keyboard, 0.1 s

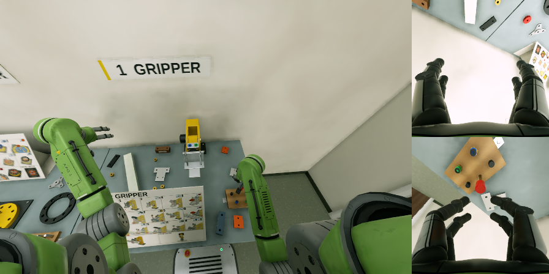R 203 695 300, 15 97 21, -82 0 57, 37, tips 19 -27 146, 18 26 147, -18 27 147, -18 -27 147. L -523 489 410, -37 77 52, -81 0 -58, 126, tips 18 74 147, 18 -74 147, -18 -74 147, -18 74 147. Base. Camera 1587, 0 75 66, 100 0 0

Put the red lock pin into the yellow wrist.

R> f2
